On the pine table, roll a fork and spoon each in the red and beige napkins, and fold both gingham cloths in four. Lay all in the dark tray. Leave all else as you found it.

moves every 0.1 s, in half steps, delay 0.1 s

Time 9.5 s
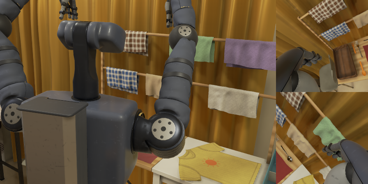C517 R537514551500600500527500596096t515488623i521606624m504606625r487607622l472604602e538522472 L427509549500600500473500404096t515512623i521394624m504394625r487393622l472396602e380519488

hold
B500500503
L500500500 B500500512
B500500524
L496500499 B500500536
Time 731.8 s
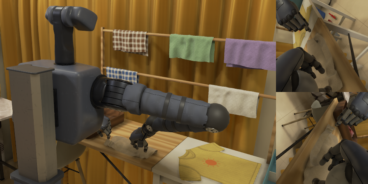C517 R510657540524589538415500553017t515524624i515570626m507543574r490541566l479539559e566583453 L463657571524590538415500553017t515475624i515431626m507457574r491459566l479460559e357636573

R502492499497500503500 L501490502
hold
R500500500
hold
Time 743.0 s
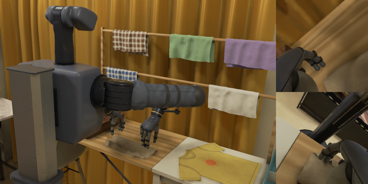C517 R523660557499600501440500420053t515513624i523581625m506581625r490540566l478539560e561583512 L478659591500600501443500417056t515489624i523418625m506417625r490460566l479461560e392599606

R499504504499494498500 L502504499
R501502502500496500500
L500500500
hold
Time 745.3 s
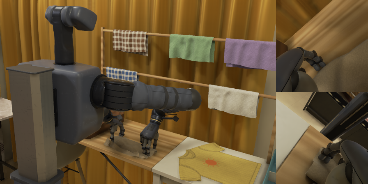C517 R523670558500600500445500417051t515514624i523580625m506580625r490540566l479539560e558588516 L478670590501600501444501417056t514488624i523418625m506418625r490460566l479461560e392604604

Rt500500501l500499500 Lt501484498r500500497l501499497
Rt500506500i500497500 Lt501486498i500508499m500508499r500500497l501499497
Rt501513498i500494500m500494499r500500497l500500498 Lt500495500
Rt501516497i499492499m500493499l501500497 Lt500500501m500503500r500500497l500500498
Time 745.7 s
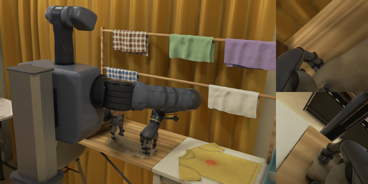C517 R523670558500600500445500417045t515518625i524578625m506578625r490540565l479539559e558587516 L478670590501600501444502417029t516471622i523426625m506427624r490460562l479460556e392605604

Rt500510498i500494499m500495499r500500497 Lt500503501i500502500m500501501r500500497l500500498
Rt500502500i500496500r500500498l501500498 Lt500504501
R501504502t499496501i500500501r500500499l500501500 Lt499507502i500499501m500499501r499500500l501500500
Rt499491502i500502501m500502501r500500502l500500502 L500502500t499511502i500495501m500496501r500500502l500500503
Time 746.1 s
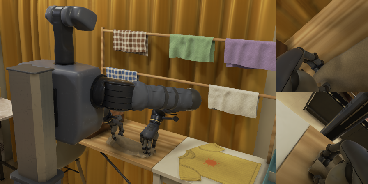C517 R523670558500600500445500417026t516531622i523572624m506572624r490540562l479539556e558588516 L478670590501600501444502417024t516469622i523431624m506430624r491460559l479460554e392605604

Rt499489502i500503501m500504502l500500503 Lt499513502i500493501m500494501r500500506l500501503
Ri500503500l500500502 Lt500513501
Rt500494500i500504500r500500502l500500502 Lt500512501r500500504l500500502
Rt500495500m500502500 Lt500511501l500500502
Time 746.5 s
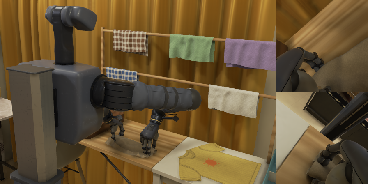C517 R523670558500600500445500417037t515522624i523573625m506574625r490540564l479539558e558587516 L478670590501600501444502417037t515477624i523425626m506425626r491460564l479461556e392605604

Rt500495500 Lt500509501r500500502
Rt500500501i501499500m500500501 Lt500502501i500501500m500501500l500500502
Rt501507499i500498500m500497500l500500499 Li500502500
Rt501514498i500495500m500494499r500500497l500500497
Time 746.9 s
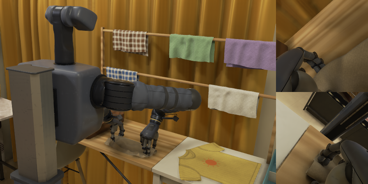C517 R523670558500600500445500417041t515519624i524575625m506574625r490540566l479539560e558587516 L478670590501600501444502417044t515483624i523424626m506424626r491460566l478461559e392604604

Rt501520496i499492499m500491498l501500497 L500506500t501495499i500503499m500503499r500500499
Rt501516496i499492499 Lt501488498i500506499m500506498r500500497l501500498
R501504502t501510498i499493499m500494499r500500497l501501497 Lt502481496i500509498m500509497
Rt500502500i500496500 Lt502481496m500508498r500500497l501500497
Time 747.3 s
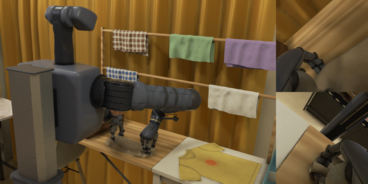C517 R523670558500600500445500417014t516537621i523567624m506566623r491540563l479539557e558588516 L478670590501600501444501417033t515477624i523429625m506429624r491460565l479461558e392605604

R499502502t499496502i500499501m500499501r500500497 Lt501486497i499507499m500507499r500500497
Rt499495502i501500501r500500497l500500498 L502502499t500494499l500500498
Rt499495502r499501498 Lt500501501i500503500m500502501r499500497l500500498
Rl500501499 Lt499504502i500501501r499500497l500500498
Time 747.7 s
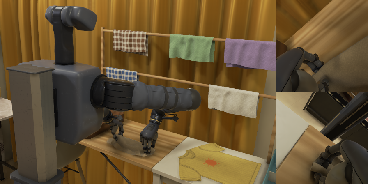C517 R523670558500600500445500417014t516535622i523565624m506564624r491540559l479540554e558588516 L478670590501600501444502417009t516461620i523437624m506437623r491460562l479461556e392605604

R500504500t500497501r499501500l500501500 Lt499505502i501500501
Rt500497501i500501501m500501501r500500501l500500501 Lt499505502i500499501m500499501r500500501l501500500
R500504500t500495501i500502501m500502501r500498503l501499504 L501502498t500508502i501496501m500496501r500499503l500500502
Rt500494501i500503501m500503501r500499506l500499503 Lt499510502i501495501m500495501r500500504l500499504
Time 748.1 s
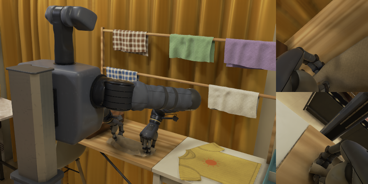C517 R523670558500600500445500417017t515532624i523565625m506565625r490541559l478540554e558588516 L478670590501600502444502417013t515465622i523437624m506437624r490460560l479461554e392605604

Rt500494501 Lt500510502i501495501r500501503l500500505
Rt500495501i501504501m500503501l500500502 Lt500510502i500496501r500500502
Rt499497501i501502501m500501501r500500502 Lt500507502i500499501m500501501r500500502l500500501
R498504501r500500502 L500504500t500507501l500501501
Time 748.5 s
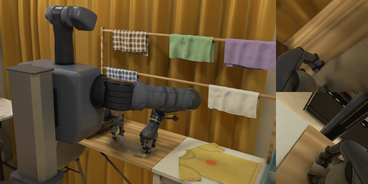C517 R523670558500600500445500417023t516528624i523566625m506567625r490540565l478540557e558588516 L479670590501600502444502417024t515471624i524432626m506432625r490460564l479460559e393605604

Rt499501500i500499500m500497500l501499502 Lt500502501i500504500m500503500r500500502
R499506502t500506499i500498500m500498499r500501500 L501506498t500497500i500504499m500502499l501500500
Rt500512497i499496499m500495498r500500497l500500499 Lt501488498i499507498m500504498r500499498l501499498
R496506501t501518495i499493498m499493497l501500497 L502506499t502482495i499509497m500507497r500500497l501500497
Rt501517495i499492498m499493498r500500497 Lt503482495i499508498m500507498l501500497
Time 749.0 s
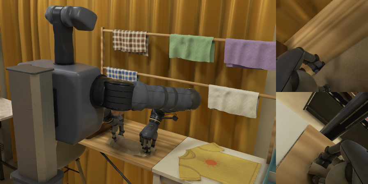C517 R522670558500600500445500417017t515532624i524564625m506564624r490540565l479539559e558588517 L479670590501600501444502417020t514470624i524436625m506435625r490460566l479461559e393605604

R499504504t501511496m500495498r500500497l501501497 L504502501i499506498m500506498r500500497
R499502502i499496499m500496499r500500497l501500498 Lt501494498i500504499r500500497l500500497
R498502501t501506498i499495499m500496499r500500497l500500498 L503502497t501494498i500505499m500503499
R496502501r500500497l500500498 Lr500500497l500500498
